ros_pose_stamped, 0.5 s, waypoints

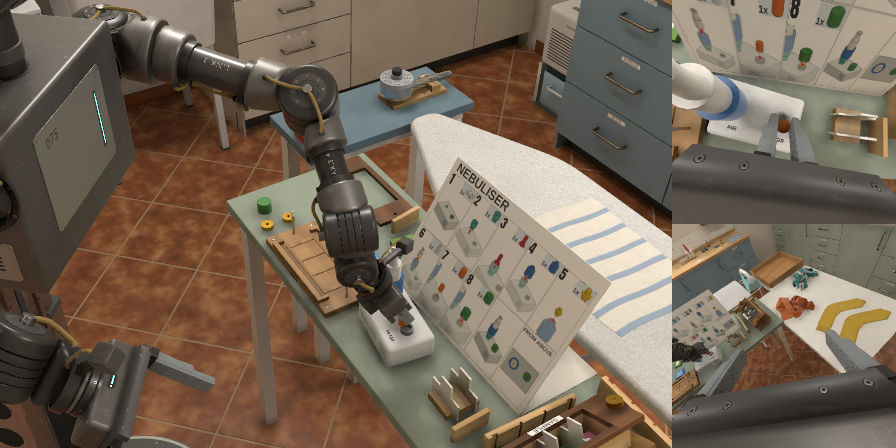R 449 -425 471, 81 15 -56, 16 -99 -3, 110. L 630 131 106, 40 30 -87, 59 -81 0, 17. Camera 705 -917 1213, -14 75 -65, 98 18 -1
right_pose: {position: {x: 0.4489, y: -0.4246, z: 0.4707}, orientation: {x: -0.881, y: -0.065, z: -0.466, w: 0.049}}
right_gripper: {position: 0.1100}
left_pose: {position: {x: 0.6301, y: 0.1308, z: 0.1056}, orientation: {x: -0.919, y: -0.296, z: -0.246, w: 0.081}}
left_gripper: {position: 0.0167}

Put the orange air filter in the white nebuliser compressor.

right_pose: {position: {x: 0.4491, y: -0.4238, z: 0.4706}, orientation: {x: -0.881, y: -0.065, z: -0.466, w: 0.048}}
left_pose: {position: {x: 0.6382, y: 0.1371, z: 0.0909}, orientation: {x: -0.919, y: -0.296, z: -0.246, w: 0.081}}
left_gripper: {position: 0.0128}
